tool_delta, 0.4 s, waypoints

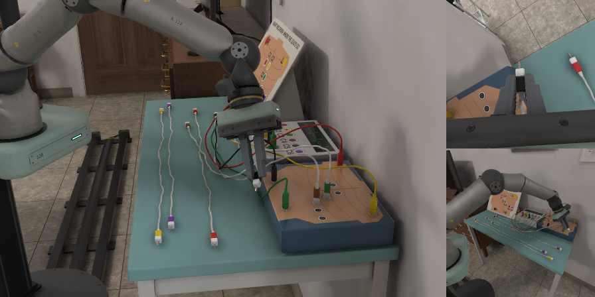R 48 426 885, 10 83 -56, -92 28 26, 11. Base. Camera 567, -1 39 92, 100 3 0

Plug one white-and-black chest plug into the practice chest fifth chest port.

R494453477495467558489 B500500500
